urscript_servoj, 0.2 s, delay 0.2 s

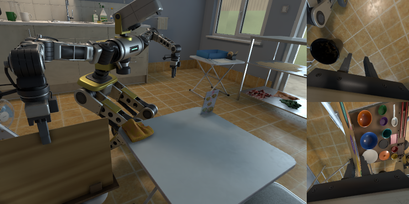R joints 62 110 -65 67 99 -92 -92, 185 -710 696, 0 0 -100, -78 63 0, 16. L joints 47 105 -61 131 89 -73 29, 265 399 597, 0 0 -100, 0 100 0, 36. Torso joints 88. Base. Camera 605 -1009 1012, -31 86 -41, 93 35 4
servoj([1.0804, 1.9206, -1.1294, 1.1714, 1.7311, -1.6109, -1.5971]) # right
rq_move(219) # right
servoj([0.8124, 1.8309, -1.0644, 2.2814, 1.5543, -1.2763, 0.4990]) # left
rq_move(172) # left
set_torso([0.088])
set_base([0.000, 0.000, 0.0000])

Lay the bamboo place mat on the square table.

servoj([1.0761, 1.9176, -1.1106, 1.1668, 1.7253, -1.6267, -1.5964]) # right
rq_move(255) # right
servoj([0.8121, 1.8314, -1.0654, 2.2809, 1.5545, -1.2747, 0.4978]) # left
set_base([0.000, 0.000, -0.0002])
